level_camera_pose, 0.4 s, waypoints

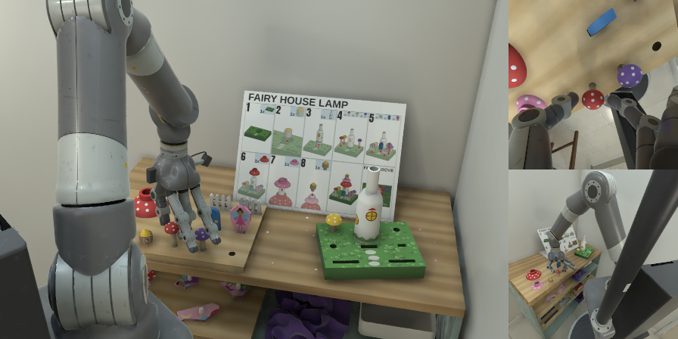R -188 748 1042, -7 99 -11, 64 -4 -76, 47, tips 0 -36 176, 30 123 159, 0 34 178, -30 124 157. Camera 828, 0 50 86, 100 0 0
R453687511493599489564496424047t500500500i500500500m500500500r500500500

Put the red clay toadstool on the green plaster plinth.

R453687511493599489564496424033t500508500i500502498m500493500r500499500
